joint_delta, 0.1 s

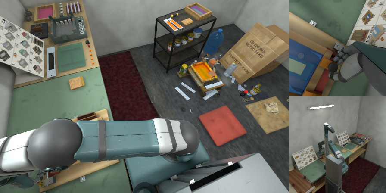R joints -79 54 70 55 -86, 200 579 77, 58 -15 -80, -77 20 -60, 35, tips 15 22 124, 24 72 125, 7 72 125. Torso joints 695. Base. Camera 2 150 766, 47 -18 -87, -35 -94 0

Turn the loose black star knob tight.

R498467565474215501t500501500i500500500 B500500500
